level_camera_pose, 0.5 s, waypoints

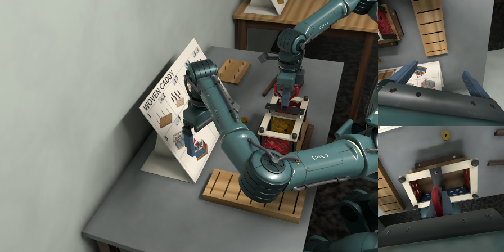R 246 793 1060, 0 100 0, 36 0 93, 8. L -9 740 837, 0 100 0, -70 0 -72, 110. Base. Camera 954, -5 63 77, 100 8 0
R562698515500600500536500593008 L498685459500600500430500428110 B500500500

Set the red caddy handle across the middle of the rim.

R562700515501600500538500593000
